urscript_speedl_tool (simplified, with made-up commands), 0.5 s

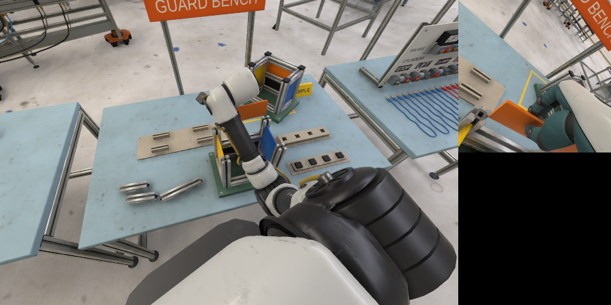R 12 464 504, 9 99 9, -20 -7 98, 1, tips 14 37 124, 24 53 125, 6 54 125, -10 43 56, -21 39 53. Base. Head -35 55. Camera 766, 0 82 57, 100 0 0

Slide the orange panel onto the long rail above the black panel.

speedl(in_tool([0.007, -0.002, 0.029, -0.02, 0.01, -0.02]), a=5)
rq_move(255)
set_thumb([0.000, 0.000, 0.000])
set_index([0.000, 0.000, 0.000])
set_middle([0.000, 0.000, 0.000])
set_ring([0.000, 0.000, 0.000])
set_little([0.000, 0.000, 0.000])
set_base([0.000, 0.000, 0.000])
set_head([0.00, 0.00])
